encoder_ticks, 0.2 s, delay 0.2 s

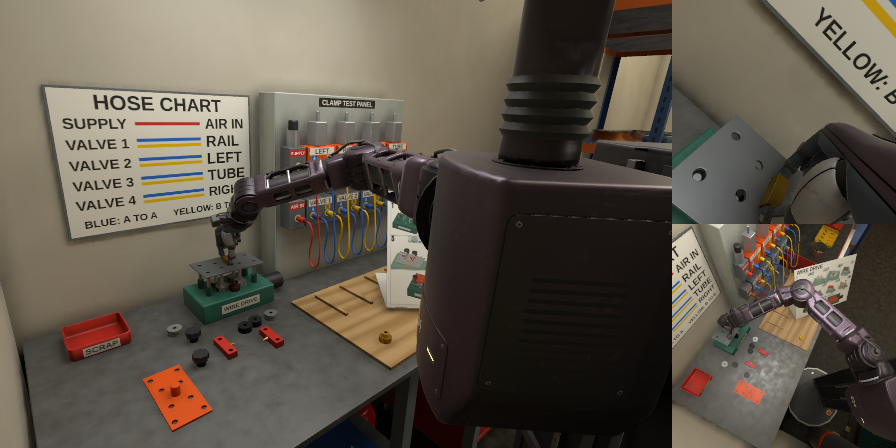R joints 93 75 -111 80 58 -52 67, 504 -526 124, 0 0 -100, 70 -71 0, 15, tips 13 20 105, 13 58 105, 5 37 55, -8 33 50, -18 33 44. Torso joints 726. Base. Camera 203 325 497, 4 -95 -30, -100 -5 4
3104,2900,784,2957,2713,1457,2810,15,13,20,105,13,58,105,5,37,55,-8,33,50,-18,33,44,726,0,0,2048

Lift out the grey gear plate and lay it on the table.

3128,2890,806,2996,2705,1393,2829,0,14,29,103,14,50,103,5,38,53,-8,34,48,-17,34,44,726,0,0,2048
